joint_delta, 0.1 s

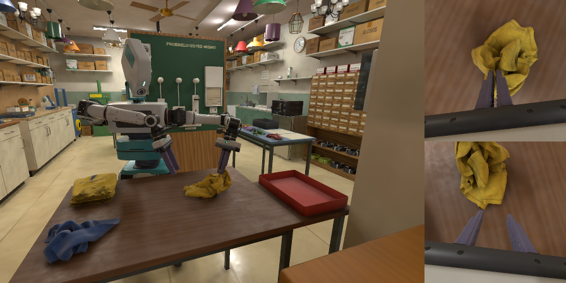R joints 104 -15 -100 76 -76 58 9, 379 251 929, 6 37 -93, 99 -16 0, 53. L joints 108 110 -103 112 101 -80 -42, 332 478 900, 26 -27 -93, -69 -72 2, 6. Torso joints 318. Base. Camera 1340 387 1306, -97 4 -24, 4 100 0

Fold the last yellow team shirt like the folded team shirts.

R502514496512497497511500 L497475495494504510504501 B500500515
